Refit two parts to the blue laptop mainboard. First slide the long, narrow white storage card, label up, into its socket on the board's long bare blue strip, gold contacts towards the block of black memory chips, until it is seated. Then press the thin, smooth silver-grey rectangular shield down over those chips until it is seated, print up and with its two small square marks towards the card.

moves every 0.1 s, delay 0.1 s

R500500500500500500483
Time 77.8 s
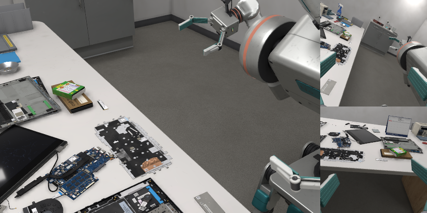C531 R527612545415529456448467579144e625664557 L566596376453507588584473547144e640663315

R491504498502496498500
R476510494505490496466
R462516491507483494500
R454520489509480492467
R451521488510479492500
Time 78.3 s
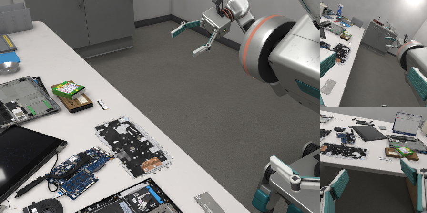C531 R519615543422535448438466570106e621661563 L566596376453507588584473547144e640663315

R450522488510479491480e452463548
R450522488510479491500e446463544
R450522488510478491480
R450522488510478492500
R450521488511479492480
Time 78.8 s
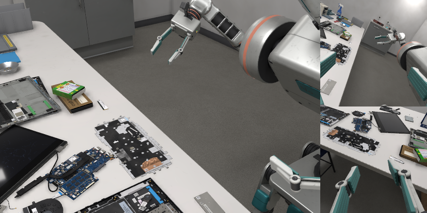C531 R499623538446551433416467543061e602646582 L566596376453507588584473547144e640663315

R450521488511479492500
R450521488511479492487
R450522489510479492500
R450522489510479492500
R450522489510479492500
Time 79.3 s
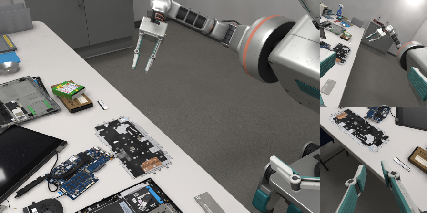C531 R480632533474565429404474511034e575627591 L566596376453507588584473547144e640663315

R450521489510479492500
R450522489510479492500
R451523490511478492500
R452524490511478492500
R452524490511478492500
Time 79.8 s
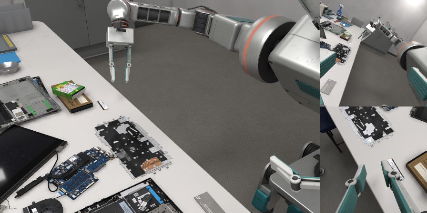C531 R460641529503576435403486478034e543609586 L566596376453507588584473547144e640663315

R455524491510480493500
R459524491509482493500
R469519493507486495500
hold
hold
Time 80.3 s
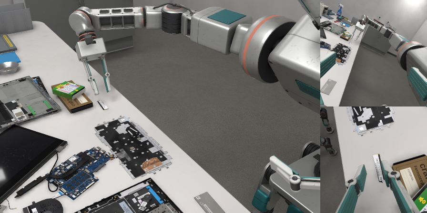C531 R444650525527581448412500453034e512598562 L566596376453507588584473547144e640663315

hold
R499500500
R499501500
hold
hold
R498510501501500500493
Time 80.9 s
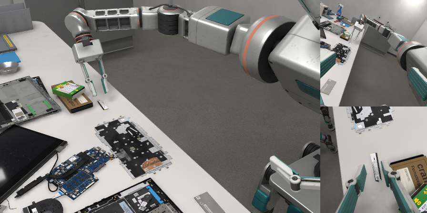C531 R442651525528582450412500452034e509597557 L566596376453507588584473547144e640663315

R497519501501500501490
R497523501
R498520500
R499513500
R500509499
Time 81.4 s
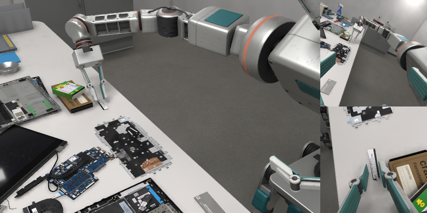C531 R442657525527582450412500452024e508599556 L566596376453507588584473547144e640663315

R500506500500500500500
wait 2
R500502500
hold
R500502500500500500488
hold
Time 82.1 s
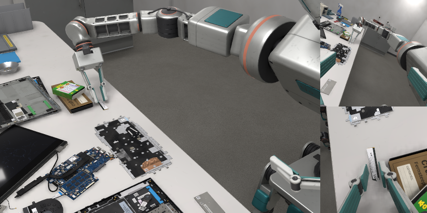C531 R442659525527582450412500452024e508599556 L566596376453507588584473547144e640663315

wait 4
R500501500500500500496
hold
hold
hold
R502488489500503500500
R505476476501507500500
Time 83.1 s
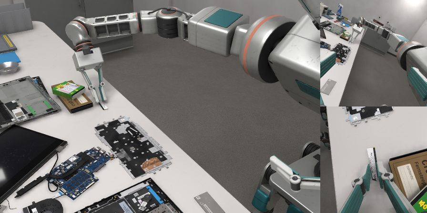C531 R442659525527582450412500452015e508599556 L566596376453507588584473547144e640663315

R508468461501514500500
R511469451502520500500
R512476444501524500500
R513482440501526500500
R513486438501527500500
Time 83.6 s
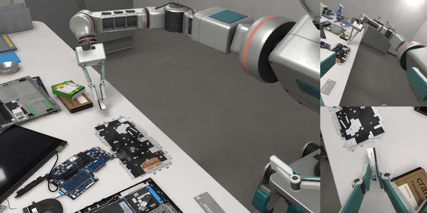C531 R445650511518584448405501469015e515598565 L566595376453507588584473547144e640663315

R513490438501527500500
R513495438501527500500
R513498437501527500500e503504501
R514501437501527500500
R514503437501527500500
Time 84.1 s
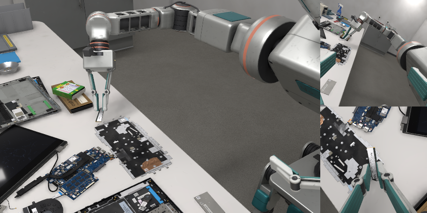C531 R450646487498585448400501505015e519599569 L566595376453507588584473547144e640663315

R514506438501527500500
R513507439501527500500
R513511440501527500500
R513514442501526500500e472495465
R512517447501524500500e472497463
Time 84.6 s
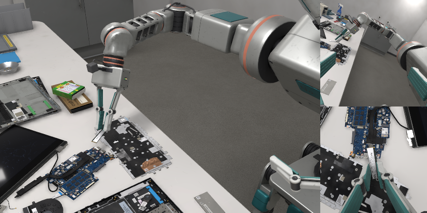C531 R455648462480587455409500541015e513597563 L566595376453507588584473547144e640663315

R510518455501521500500
R507514470500514500500
R504508485500508500500
R501503495
hold
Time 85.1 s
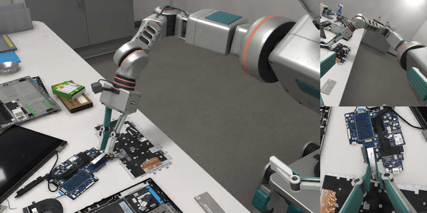C531 R459654446469587463422499563015e505596551 L566596376453507588584473547144e640663315

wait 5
R500500501
hold
hold
hold
R498503497500499499500
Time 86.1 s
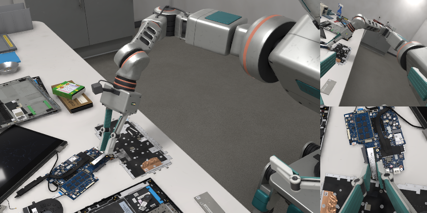C531 R459654446469587463423499563015e505596551 L566596376453507588584473547144e641663315

R496506494
R494507492
R495506492
R495503494
R496502495499500500500
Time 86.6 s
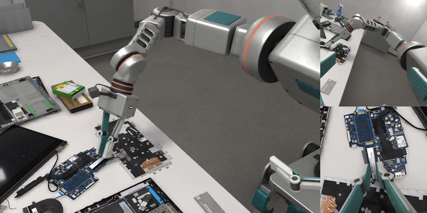C531 R457656444470588463422500563015e503596549 L566596376453507588584473547144e640663315

R497503497497500501500
R499504499495500503500
R500504501494500505500
R501503501494500506510
R501502501495500504509
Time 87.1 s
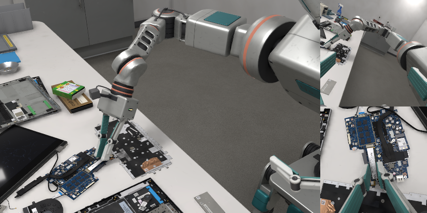C531 R457657443467585459422500563015e504598550 L566596376453507588584473547144e641663315

hold
hold
hold
R500496500
R499493498500500500476
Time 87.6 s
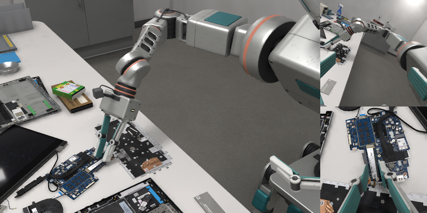C531 R457658443465582456422501563024e505599552 L566596376453507588584473547144e641663315

R493492491500501501500
R488495484
R488501484
R492505490500501500500
R496506496
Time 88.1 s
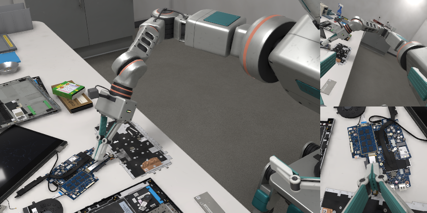C531 R454656439464582456423500563000e503598549 L566596376453507588584473547144e641663315

R499506499e499506499
R500505500
R500504500
hold
hold
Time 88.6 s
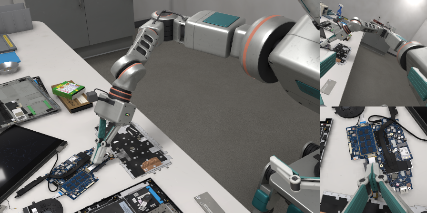C531 R453658438464582456423500564000e502599547 L566595376453507588584473547144e640663315

hold
R500504500
R500506500
R500509500
R500511500
R500514500
R500515500
